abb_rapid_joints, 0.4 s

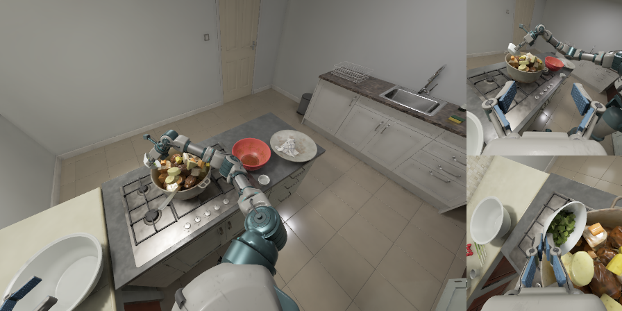R joints 61 39 -41 73 -106 69 8, 690 -258 336, 52 45 -72, 29 -89 -35, 5. L joints 26 38 5 115 -66 79 -23, 431 187 477, 15 -98 -13, -94 -19 27, 96. Torso joints 561. Base. Head -57 49. Camera 30 -65 993, 36 -55 -75, -84 -55 0
T_ROB_R: MoveAbsJ [60.9,38.7,-40.7,73.3,-105.7,68.7,8.3], vmax, fine, tool0;
T_ROB_R: g_MoveTo 4.6;
T_ROB_L: MoveAbsJ [25.7,37.7,4.7,114.8,-65.5,78.6,-22.9], vmax, fine, tool0;
T_ROB_L: g_MoveTo 96.0;
Set_torso [561.4];
Set_base [0.0,0.0,0.0];
Set_head [-56.7,48.6];

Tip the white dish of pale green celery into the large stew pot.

T_ROB_R: MoveAbsJ [52.4,41.7,-31.5,74.3,-93.3,60.9,1.0], vmax, fine, tool0;
T_ROB_R: g_MoveTo 0.0;
Set_base [-0.1,-0.1,0.0];
